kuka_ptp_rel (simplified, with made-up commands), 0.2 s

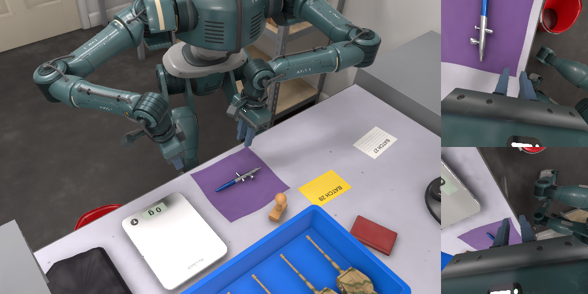R joints 58 66 -56 113 94 -92 128, 391 -267 61, -8 26 -96, -99 -10 6, 22. L joints 87 10 -93 103 85 -81 17, 369 -61 51, 3 -12 -99, -97 -24 0, 22. Torso joints 261. Base. Camera 1103 -455 846, -65 28 -71, 37 93 3

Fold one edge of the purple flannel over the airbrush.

R: PTP_REL {A1 5.45, A2 -3.36, A3 -5.01, A4 0.90, A5 -1.90, A6 -0.87, A7 1.49}
L: PTP_REL {A1 -0.04, A2 -0.02, A3 -0.05, A4 0.01, A5 -0.07, A6 0.03, A7 0.04}
